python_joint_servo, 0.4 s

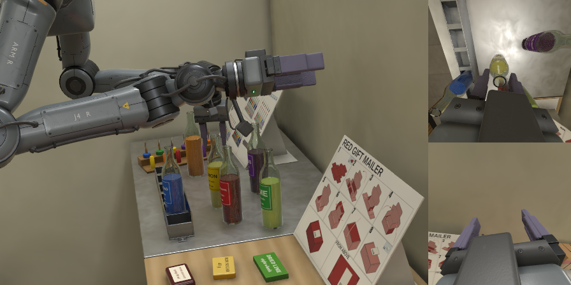R joints -33 29 2 134 23 -15 -8, 459 -365 544, 99 -13 3, -14 -87 47, 94. L joints -9 12 -13 101 40 -89 50, 371 309 211, 4 16 -99, 97 -25 0, 44. Torso joints 713. Base. Camera 128 -1399 788, 13 94 -32, 98 -17 -9
right.servo_j([-0.579, 0.509, 0.031, 2.333, 0.394, -0.259, -0.133])
right.gripper.move(0.094)
left.servo_j([-0.163, 0.206, -0.220, 1.771, 0.692, -1.561, 0.875])
left.gripper.move(0.044)
torso.move(0.713)
base.move(0.000, 0.000, 0.000)

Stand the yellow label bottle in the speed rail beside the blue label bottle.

left.servo_j([-0.163, 0.200, -0.216, 1.763, 0.690, -1.550, 0.873])
left.gripper.move(0.004)
